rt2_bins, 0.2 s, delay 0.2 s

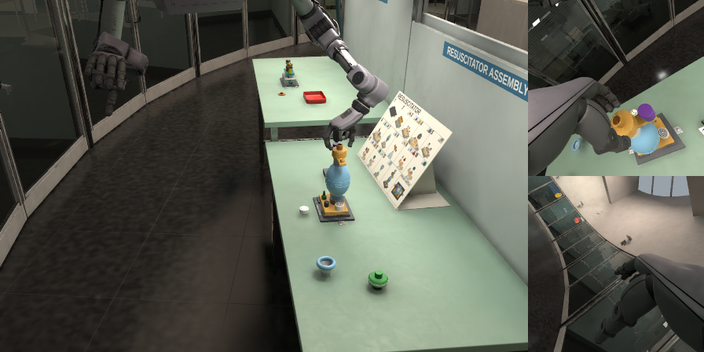R 450 -343 611, 69 -31 -66, 71 12 69, 96, tips 15 -12 123, 26 105 124, 5 106 125, -16 106 122, -40 102 103. L 201 408 262, -1 1 -100, 26 97 1, 56, tips 15 -11 124, 24 -81 125, 5 -82 125, -11 -40 65, -27 -38 59. Base. Camera 1490 -433 916, -82 35 -45, 40 91 -2

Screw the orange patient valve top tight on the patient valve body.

0 128 128 128 128 128 128 0 128 128 128 128 128 128 128 128 128 128 128 128 128 128 128 128 128 128 128 127 196 101 128 128 128 128 128 128 128 128 128 128 128 128 128 128 128 128 128 128
